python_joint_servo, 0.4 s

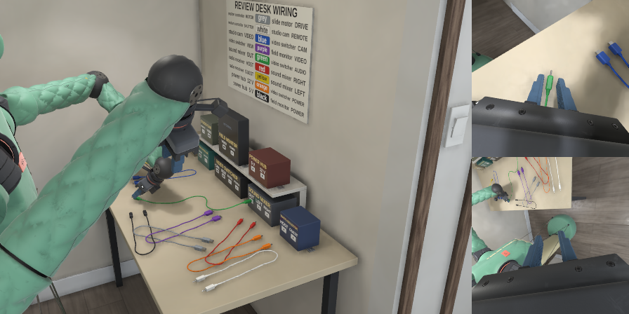R joints 120 100 -83 117 -49 105 -155, 436 -565 547, 8 52 -85, 16 -85 -50, 30. L joints 91 46 -125 114 -91 102 -163, 547 334 29, -44 56 -70, 79 61 0, 25. Torso joints 710. Base. Camera 200 -1352 890, 40 83 -39, 90 -44 -1
right.servo_j([2.089, 1.744, -1.442, 2.040, -0.847, 1.839, -2.700])
right.gripper.move(0.030)
left.servo_j([1.587, 0.801, -2.179, 1.992, -1.582, 1.775, -2.840])
left.gripper.move(0.025)
torso.move(0.710)
base.move(0.000, 0.000, 0.000)

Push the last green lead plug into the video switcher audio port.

left.servo_j([1.573, 0.801, -2.183, 1.986, -1.602, 1.759, -2.840])
left.gripper.move(0.015)
